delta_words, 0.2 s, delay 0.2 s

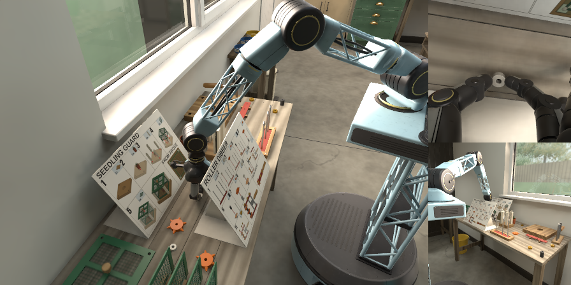R -83 854 770, 0 100 0, 24 0 97, 18, tips 0 -23 176, 30 112 167, 0 18 178, -30 111 167. Camera 877, -2 61 79, 100 3 0

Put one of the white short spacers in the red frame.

R right 1 up 2 away 1 tipaway 0 close 15t500506498i500487507m500492498r500487507
